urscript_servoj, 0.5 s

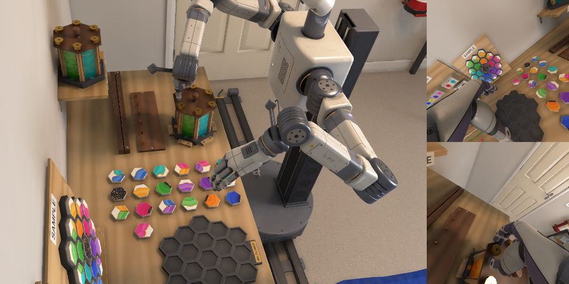R joints 115 -5 -114 75 117 -110 171, 494 4 163, 0 0 -100, -19 -98 0, 34, tips 15 22 124, 24 72 125, 7 71 125, -10 41 66, -22 39 59. L joints 85 93 -49 105 92 -89 13, 429 499 308, 0 0 -100, -100 0 0, 96, tips 15 12 123, 21 -106 124, 4 -106 125, -13 -107 122, -28 -104 102. Torso joints 624. Base. Camera 723 1140 1197, -22 -64 -74, -97 21 11
servoj([2.0069, -0.0940, -1.9973, 1.3108, 2.0388, -1.9199, 2.9847]) # right
rq_move(164) # right
set_thumb([0.015, 0.022, 0.124]) # right
set_index([0.024, 0.072, 0.125]) # right
set_middle([0.007, 0.071, 0.125]) # right
set_ring([-0.010, 0.041, 0.066]) # right
set_little([-0.022, 0.039, 0.059]) # right
servoj([1.4867, 1.6252, -0.8576, 1.8353, 1.6021, -1.5462, 0.2231]) # left
rq_move(0) # left
set_thumb([0.015, 0.012, 0.123]) # left
set_index([0.021, -0.106, 0.124]) # left
set_middle([0.004, -0.106, 0.125]) # left
set_ring([-0.013, -0.107, 0.122]) # left
set_little([-0.028, -0.104, 0.102]) # left
set_torso([0.624])
set_base([0.000, 0.000, 0.0000])

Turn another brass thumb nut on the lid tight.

servoj([2.0277, 0.0983, -1.8806, 1.7591, 1.5282, -1.7019, 2.3521]) # right
set_index([0.024, 0.072, 0.126]) # right
set_little([-0.021, 0.039, 0.058]) # right
servoj([1.4870, 1.6228, -0.8569, 1.8353, 1.6006, -1.5480, 0.2247]) # left
set_base([0.000, 0.000, 0.0002])
